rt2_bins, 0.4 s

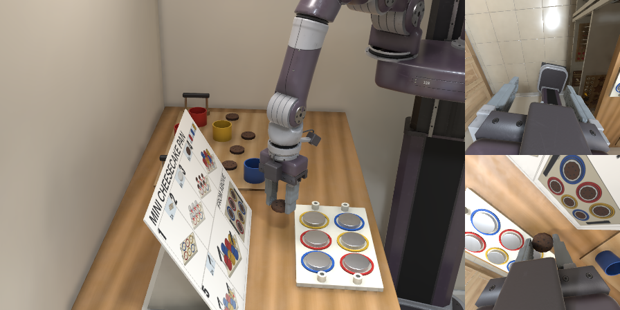R 457 -364 938, -1 0 -100, -38 -93 1, 41. L 442 212 1093, 0 0 -100, 0 -100 0, 94. Base. Camera 1437 -150 1594, -84 -28 -47, -32 95 0

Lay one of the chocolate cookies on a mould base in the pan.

0 176 181 127 128 128 128 150 128 128 128 128 128 128 0 128 128 128
